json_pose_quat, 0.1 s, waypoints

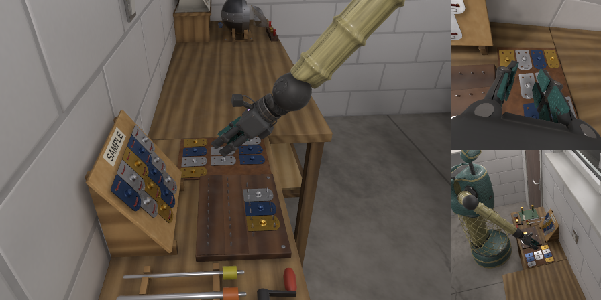R 851 -320 86, 67 20 -71, 29 -96 0, 40. Base. Camera 405 281 571, 49 -66 -57, -81 -58 -2
{"arm": {"position": [0.851, -0.320, 0.086], "rotation": [0.055, -0.915, -0.134, -0.376], "gripper": 0.040}, "base": [0.000, 0.000, 0.000]}

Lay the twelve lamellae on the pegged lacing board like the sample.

{"arm": {"position": [0.873, -0.335, 0.071], "rotation": [0.054, -0.914, -0.136, -0.378]}}
